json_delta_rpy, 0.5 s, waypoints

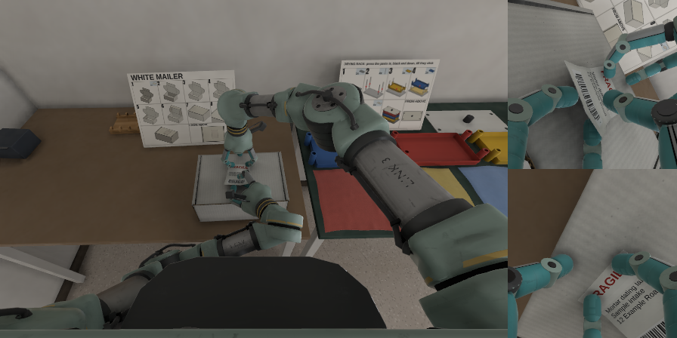R 597 48 136, 7 0 -100, -100 -5 -7, 42, tips 0 -29 146, 25 14 146, -25 14 146. L 488 39 152, 79 45 -43, 46 4 89, 27, tips 0 20 146, 21 -11 147, -17 -10 147. Base. Head 0 52. Camera 101 0 723, 61 0 -79, 0 -100 0

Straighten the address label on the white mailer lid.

{"right": {"position": {"x": 0.1, "y": -0.3, "z": -1.4}, "rotation": {"roll": 0.0, "pitch": -0.1, "yaw": 0.0}, "grip": 0.30, "thumb": {"thumb_x": 0.0, "thumb_y": -0.1, "thumb_z": 0.0}, "index": {"index_x": 1.7, "index_y": 0.3, "index_z": 0.7}, "middle": {"middle_x": -0.2, "middle_y": -0.4, "middle_z": 0.2}}, "left": {"position": {"x": -12.6, "y": -2.1, "z": -0.2}, "rotation": {"roll": 0.1, "pitch": 0.0, "yaw": 0.1}, "grip": 0.17, "thumb": {"thumb_x": 0.0, "thumb_y": 0.1, "thumb_z": 0.0}, "index": {"index_x": -3.7, "index_y": 1.3, "index_z": -0.4}, "middle": {"middle_x": 0.0, "middle_y": 0.3, "middle_z": 0.0}}, "base": {"forward": 0.1, "left": 0.1, "turn_left": 0.0}}
